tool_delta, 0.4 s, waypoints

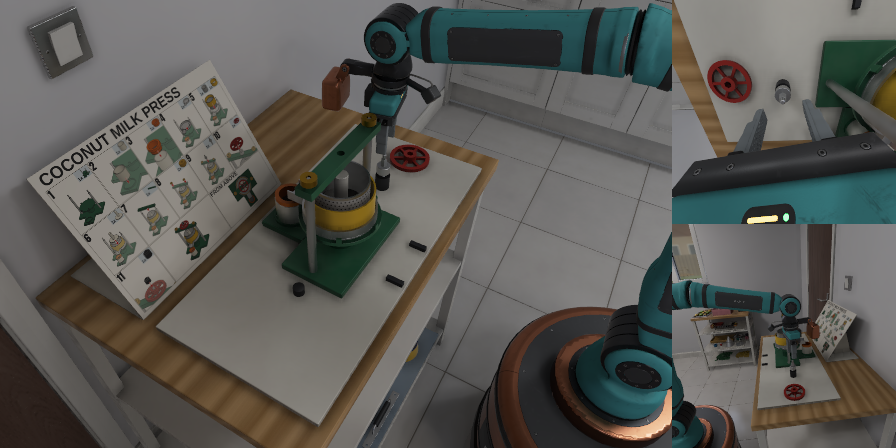R 101 651 867, 0 100 -1, -34 0 -94, 51. Camera 792, 0 72 69, 100 0 0

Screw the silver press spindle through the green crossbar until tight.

R500498573501499493500
